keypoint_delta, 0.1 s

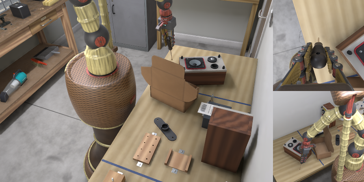R 149 759 1284, 13 98 17, 79 0 -61, 29. Base. Camera 935, -5 66 75, 100 7 0

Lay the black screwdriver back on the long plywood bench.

R502522505490497499488498528 B500500500
